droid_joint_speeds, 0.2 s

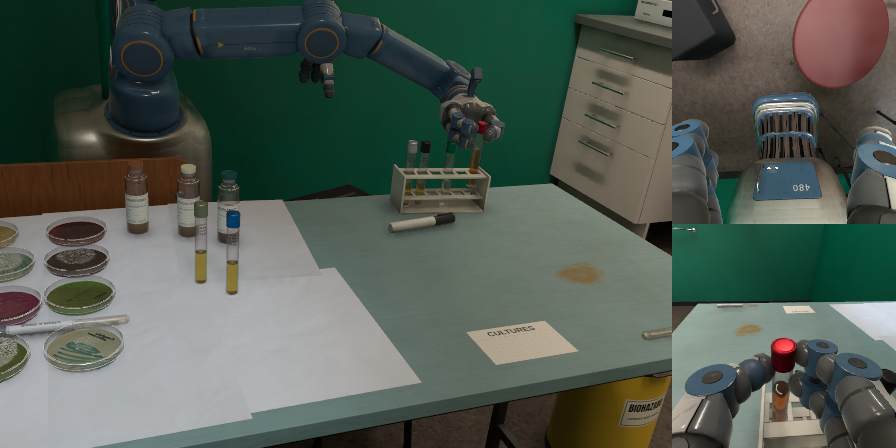R joints 11 72 2 41 82 -95 26, 598 -486 144, -21 -95 -21, -98 22 1, 11, tips 0 -18 115, 16 16 117, -15 15 116. L joints -34 39 -11 100 -14 51 125, 448 -6 125, 0 0 -100, 0 -100 0, 115, tips 0 72 116, 15 -71 117, -15 -71 117. Torso joints 70. Camera -113 -1577 513, 34 84 -41, 94 -34 8

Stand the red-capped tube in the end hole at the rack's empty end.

[0.02, 0.07, 0.00, -0.08, -0.01, 0.02, 0.00, 1.00, 0.000, 0.000, 0.000, 0.000, 0.000, 0.000, 0.000, 0.000, 0.000, 0.00, 0.00, 0.00, 0.00, 0.00, 0.00, 0.00, 0.00, 0.000, 0.000, 0.000, 0.000, 0.000, 0.000, 0.000, 0.000, 0.000, 0.000]
